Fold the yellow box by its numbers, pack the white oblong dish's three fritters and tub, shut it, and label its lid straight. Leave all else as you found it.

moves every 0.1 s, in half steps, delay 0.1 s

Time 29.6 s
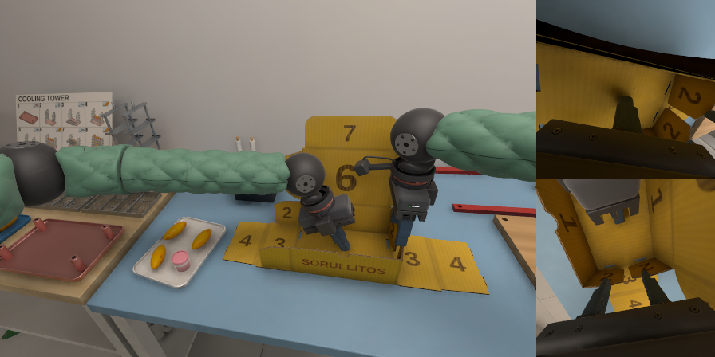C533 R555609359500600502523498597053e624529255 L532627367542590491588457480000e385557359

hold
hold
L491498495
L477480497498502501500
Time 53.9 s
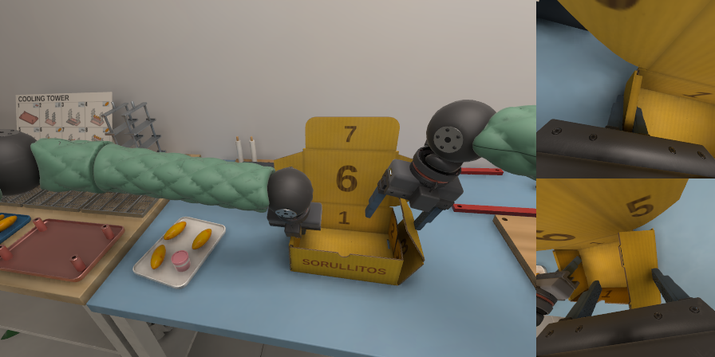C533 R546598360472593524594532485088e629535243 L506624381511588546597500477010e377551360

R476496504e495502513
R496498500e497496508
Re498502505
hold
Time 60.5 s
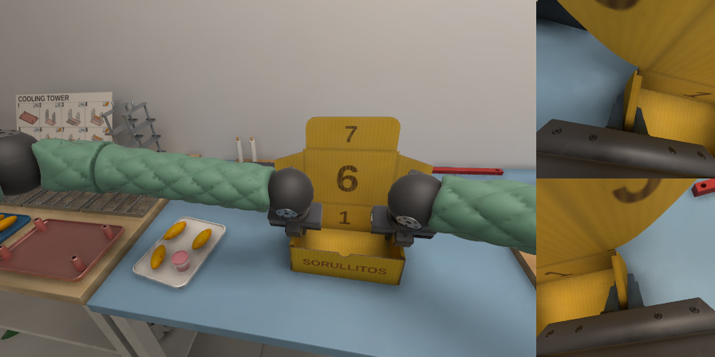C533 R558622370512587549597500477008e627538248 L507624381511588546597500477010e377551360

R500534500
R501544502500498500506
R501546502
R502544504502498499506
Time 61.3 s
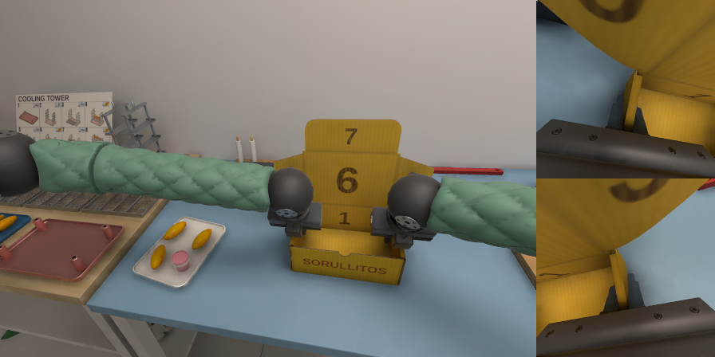C533 R558624369511588546597500477009e626539250 L507624381511588546597500477010e378551360

hold
R501510502506500499531e501504497 L498498501508500499534
R499478498e504486494 L497472497506500498500
R496434491502498499500 L497438493504500498500
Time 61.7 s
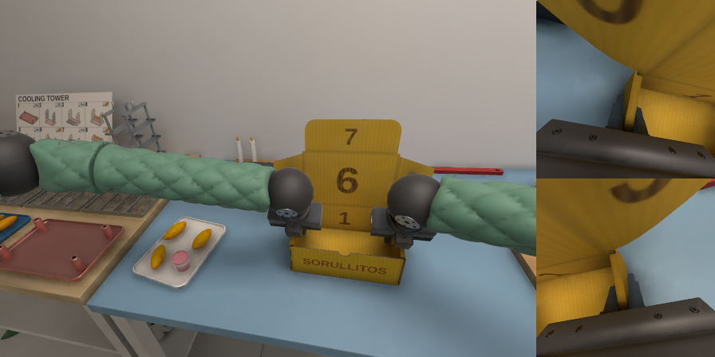C533 R558624369511588546597500477010e626537249 L507623381511588546597500477018e377550360

R491394480498496501500 L492412482498502501500e493458505
R499378468494488501500 L485404474493508503500e495450504
R508390462492476501500 L480418474490514507500e488456503
R524404464492460501500 L475448476488524512500
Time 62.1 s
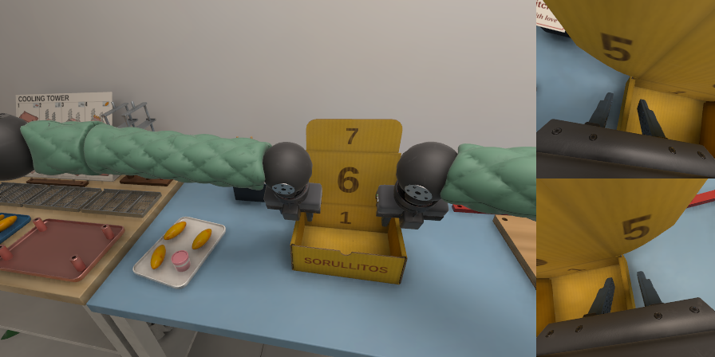C533 R559603365508590543599500483040e630526241 L505606378511590542596501473044e373539361

R533420464492448501500 L465476478486534517500
R537426469492442501500 L459486481484538518500
R531430476492442501500 L454490478484538518500
R526432485492442501500e503484486 L438488481481532517500
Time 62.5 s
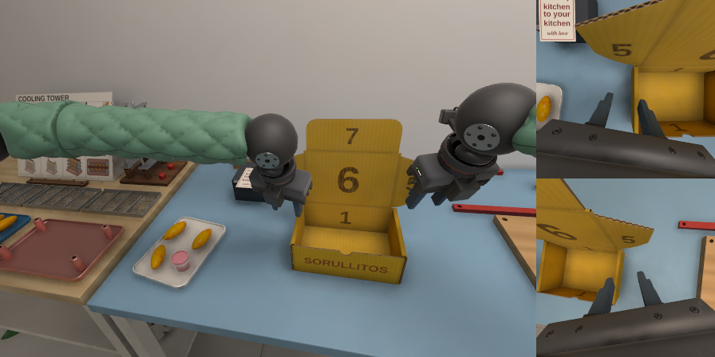C533 R566586358491592538598501521040e635521227 L498601373509595530586508450044e366534360

R524436490492442501500e500486500 L420486486478524516500e449486493
R522440495492442501500e497490512 L404488500478504509500e434492487
R523442499492442501500 L396494512480486504500e424506480
R520446507492444501500 L397502518482478503500e428512479
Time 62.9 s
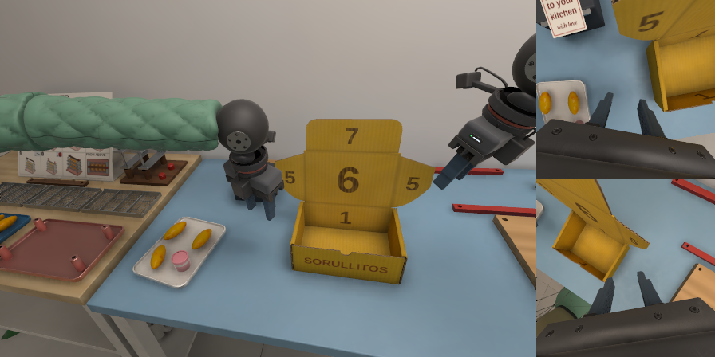C533 R572573356476594525579505561040e635517226 L480598372503599514579506439044e350532356

R522450517492442501500 L398508520484476503500e429512476
R519462540492442501500 L399520519486478502500e430518473
R510468565494444501500 L405530517487484501500e434520472
R503486588494448501500 L409552517492490501500e442528472
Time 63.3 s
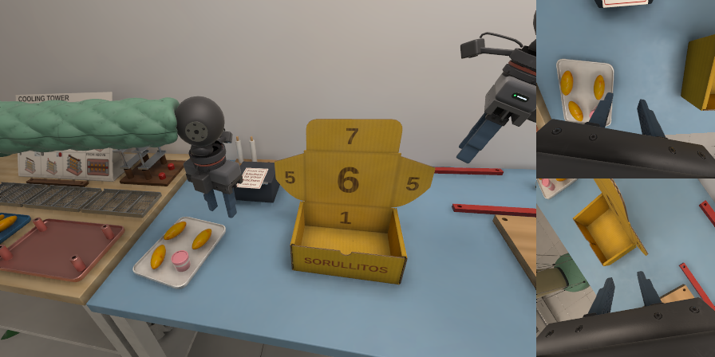C533 R577563363467594507547510588040e630515240 L458601376500600503588501452044e332534350

R499496594496456500500 L424558515e450528476
R496502563497474499500 L453540507
R499502518
hold
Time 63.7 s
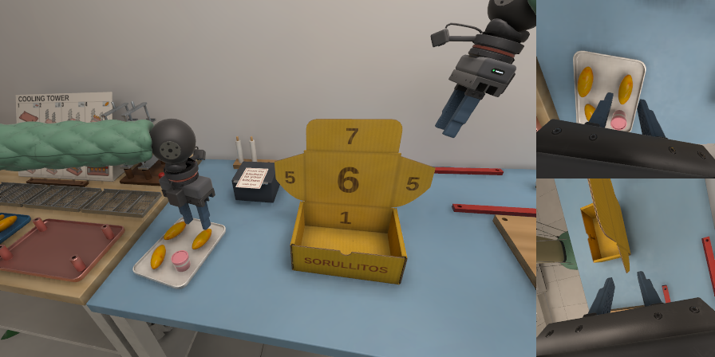C533 R577563379467594494523514596040e622515256 L446612379500600500589500455044e325537346

hold
hold
L498502501
hold
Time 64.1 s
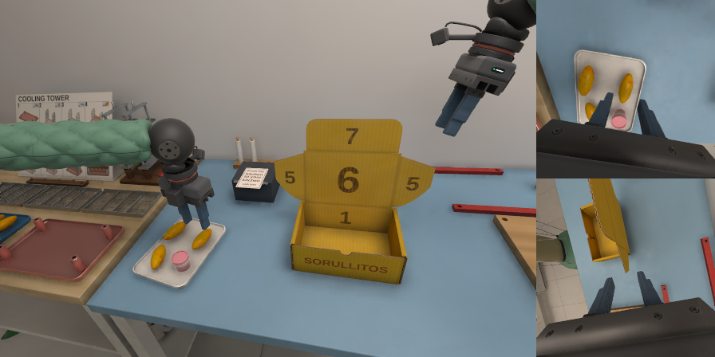C533 R577562378467594495523513596040e622515256 L446611378500600500589501455044e325537346

R498500501 L498502501
hold
hold
hold
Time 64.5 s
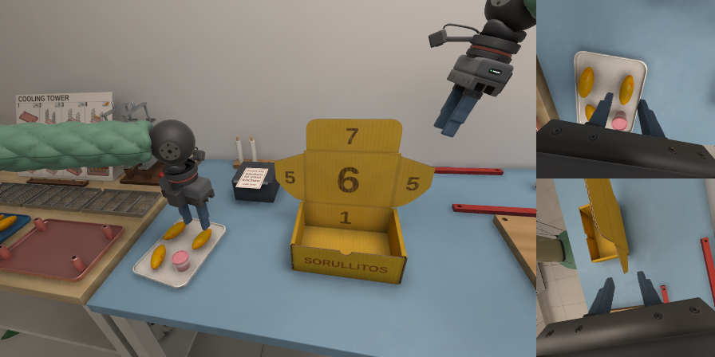C533 R577563379467594495523513596040e622515256 L445612379500600500589501455044e325538346

hold
R497496499 L498528496
L498556496
L497558497
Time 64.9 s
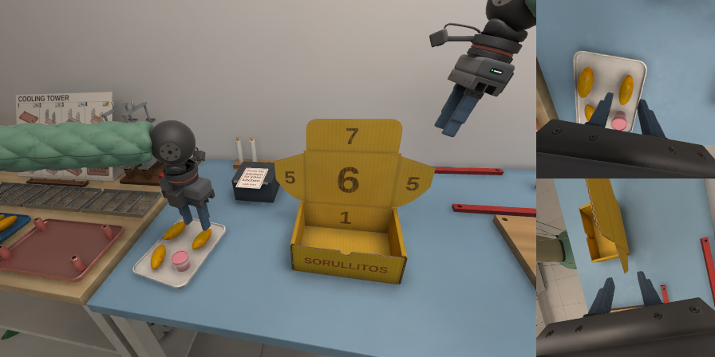C533 R577563379467594495523513596040e622515257 L446616379500600500589501455044e325541346

L497542499
L499522498
hold
hold
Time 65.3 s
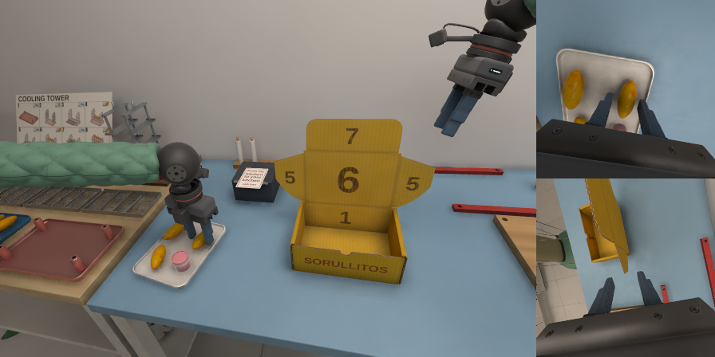C533 R577563379467594495523513596040e622515256 L445624379500600500589501455044e326544346

hold
R499498498
hold
L498496496
L500492496
hold
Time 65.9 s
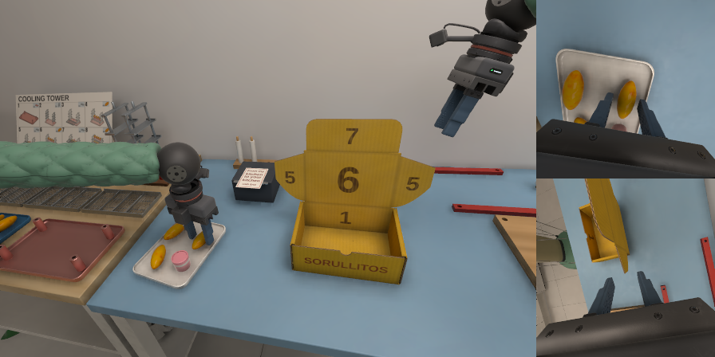C533 R577563379467594495523513596040e622515257 L445623378500600500589501455044e326543346

hold
hold
L497500499500500500497
Le509498505
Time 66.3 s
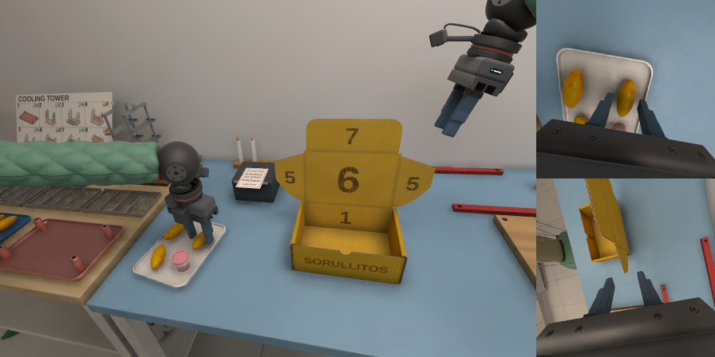C533 R577563379467594495523513596040e622515257 L445623378500600500589501455044e326543346

hold
L499498498500500500497
L500502496
L499500498500500500497
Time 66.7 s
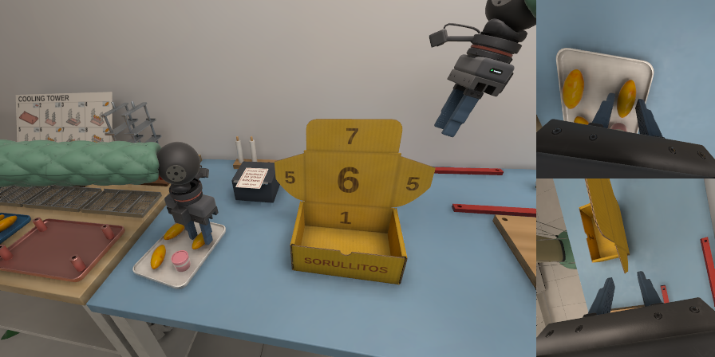C533 R577563379467594495523513596040e622515256 L445624378499600500589501455038e326543346

L499500498
L499500498500500500497
hold
L499498498500500500497
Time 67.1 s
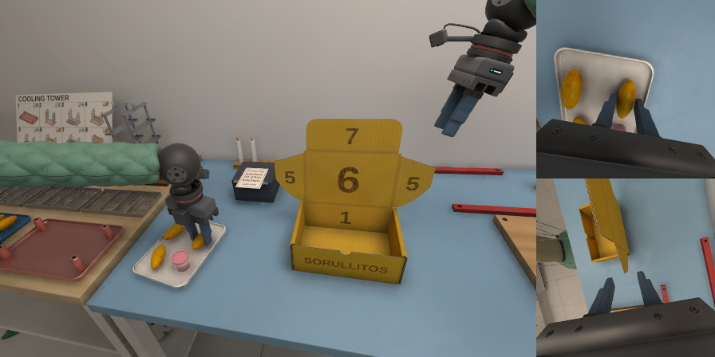C533 R577563379467594495523513596040e622515257 L445624378499600500589501455032e326543346

L499500498
L497500499500500500497
hold
L499498498502500499497
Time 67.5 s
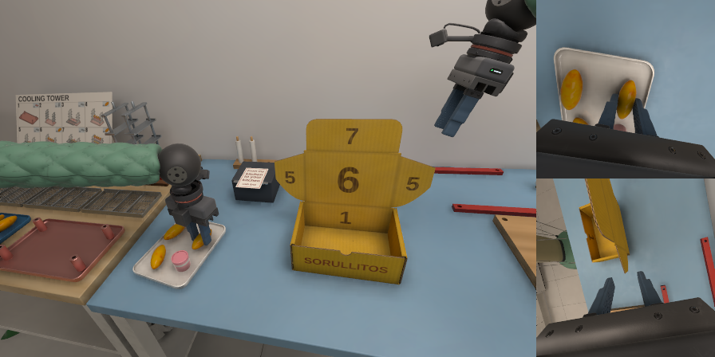C533 R577563379467594495523513596040e622515257 L445624378499600500589501455027e326543346

hold
L499498498500500500497
L499492498
L500458500
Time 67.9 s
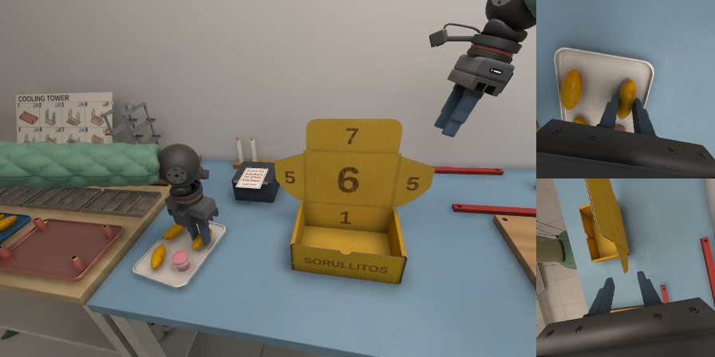C533 R577563379467594495523513596040e622515257 L446624378499600500589501455024e326543346

L504420500500504500500
L518410497500522500500
L532424493500542500500e532468519
L542446491500552500500
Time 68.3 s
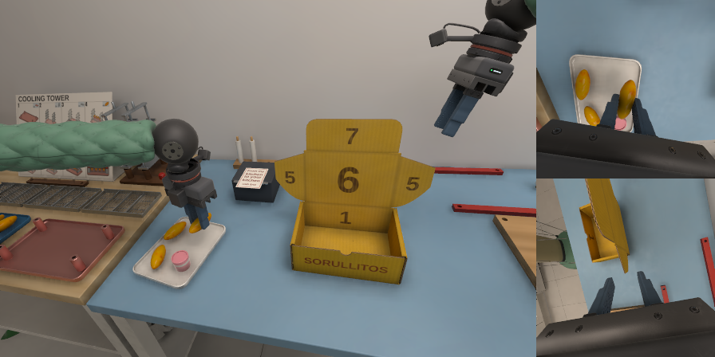C533 R577563378467594495523513596040e622515256 L449608378500600500581500441024e328536347

L546464491500556500500
L546474491498558501500
L548476490500558500500
L554476488500558500500e560492524
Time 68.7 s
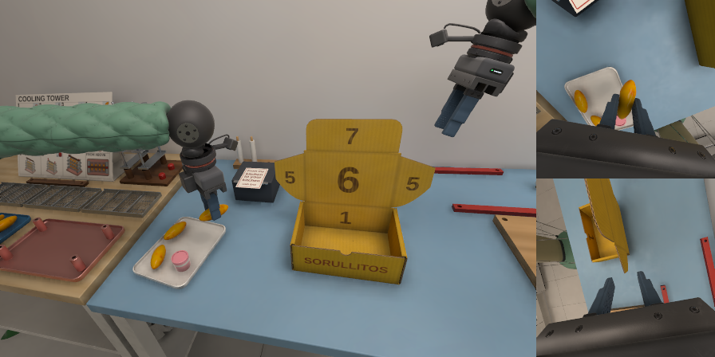C533 R577563379467594495523513596040e622515257 L460601376500600500548500412024e336533352

L561478485500558500500e567490525
L578478480500558500500e582494528
L594482475500554500500e595502529
L614486471499546498500e615506529
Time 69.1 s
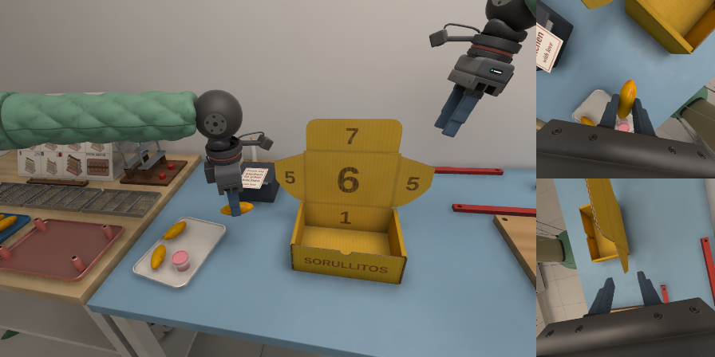C533 R577563379467594495523513596040e622515256 L477597373499600500507500400024e352531357

L625494466499534498500e627510526
L627502461502522499500e633508521
L627504461502514499500
L623500462502512499500
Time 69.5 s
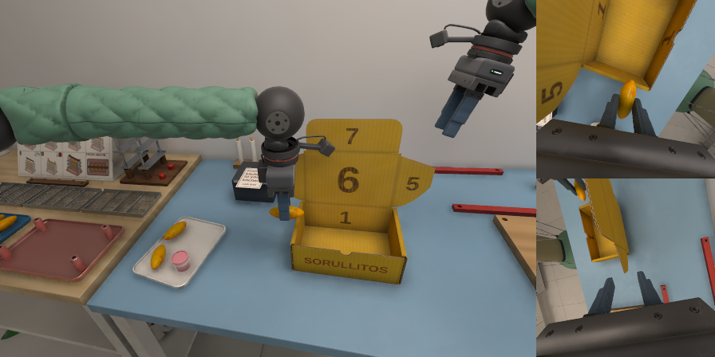C533 R577563379467594495523513596040e622515256 L505598365499600500487500401024e379531362

L625502462499512498500e637514500
L625508462499510498500
L616516466502508499500
L582544473502508499500
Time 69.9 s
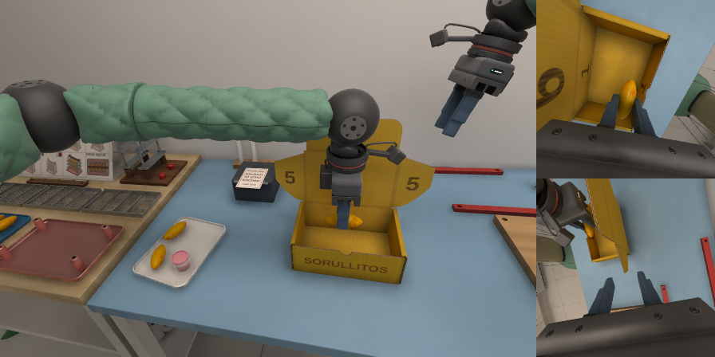C533 R577563379467594495523513596040e622515257 L533600358499600500479500402024e407533361

L544574486e560546487
L515590494
L501590497
L497574499
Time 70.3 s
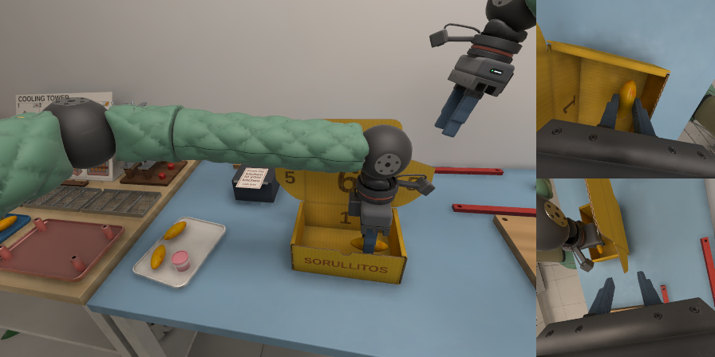C533 R577563379467594495523513596040e622515257 L539618356499600500477500403024e414543359

L497550499
L497522499
hold
hold
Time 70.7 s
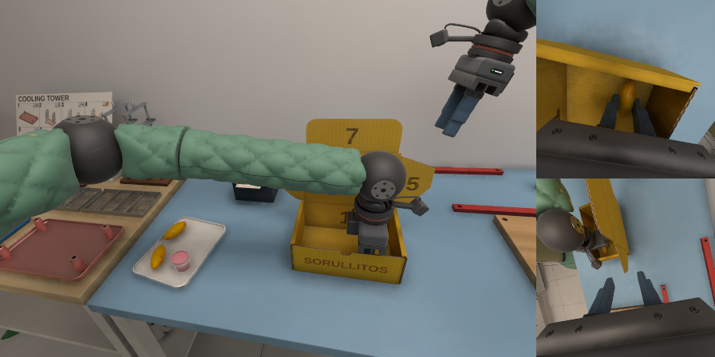C533 R577563378467594495523513596040e622515256 L539625356500600501477500403024e415547358

hold
L497498499
hold
hold
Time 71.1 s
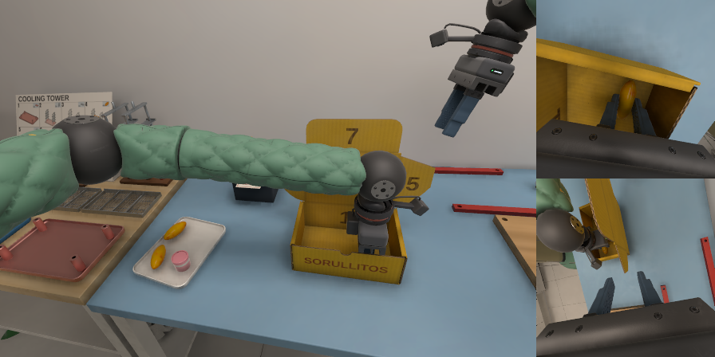C533 R577563379467594495523513596040e622515257 L539625356500600500477500403024e415547358

hold
L497498499500500500517
hold
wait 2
L497492499
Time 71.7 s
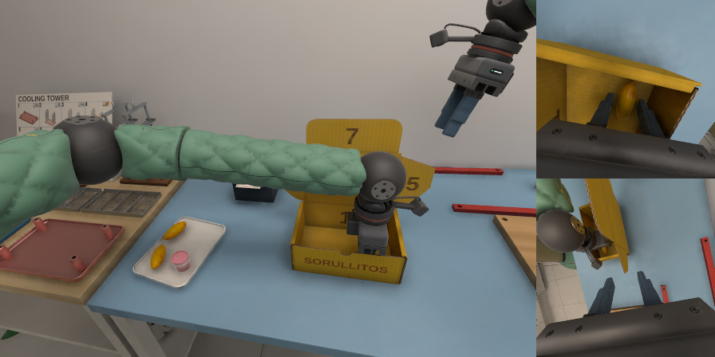C533 R577563379467594495523513596040e622515257 L539625356500600500477500403041e415547358

L496454500
L494406501
L481384502500496500500e488448507
L464388507500490500500e475450508
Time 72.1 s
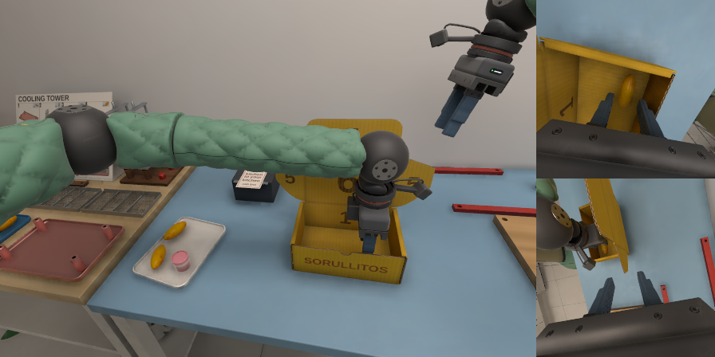C533 R577563379467594495523513596040e622515257 L538610356500600501479501402041e412539360

L427422518500478500500e439470511
L391466529500466500500e403492511
L372492535498462501500e386504508
L370494536498462501500e383502502
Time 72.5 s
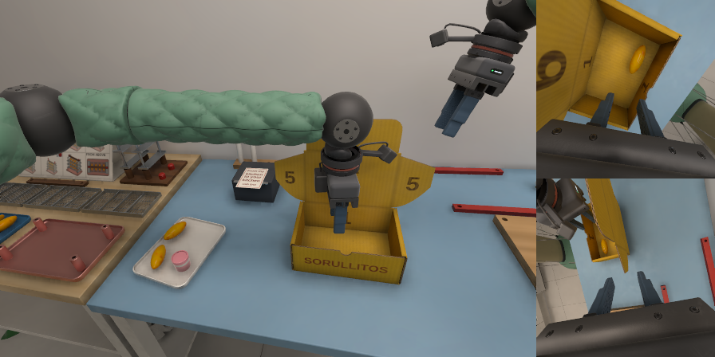C533 R577563379467594495523513596040e622515257 L517599362500600501500501400041e391534362

L369494534500460500500e383504496
L373494533500460500500e387508490
L371496534498460501500e389506484
L372498535498460501500e391506479
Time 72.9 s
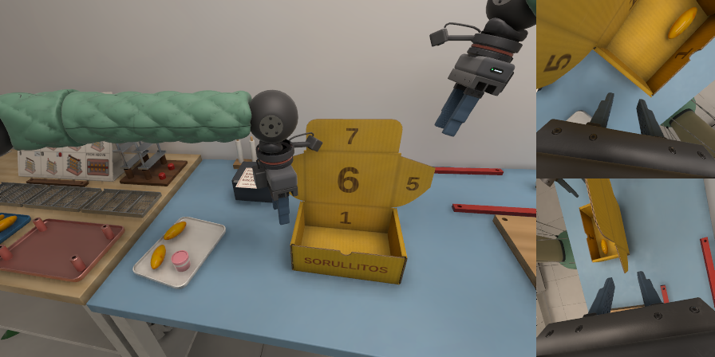C533 R577563378467594495523513596040e622514256 L489599370500600500531500405041e363533360

L374498536500458500500e393504474
L372498535500456500500e395504469
L370504536501456502500e395508464
L370506536501454502500e400508460
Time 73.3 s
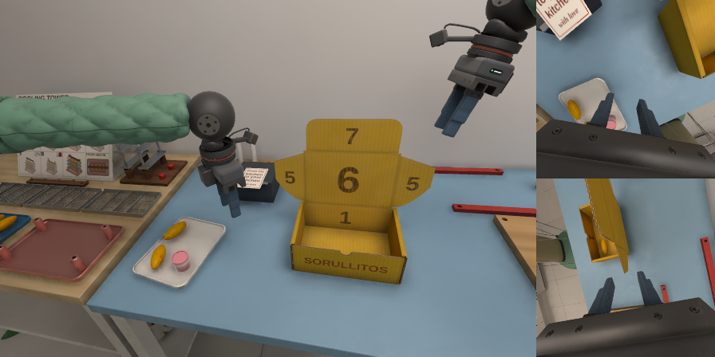C533 R577563379467594495523513596040e622515256 L461599378500600501559500420041e337533352

L370510536500454500500e405508456
L372516537500456500500e413510455
L382540533498468501500e427522457
L400562530500484500500e446528465
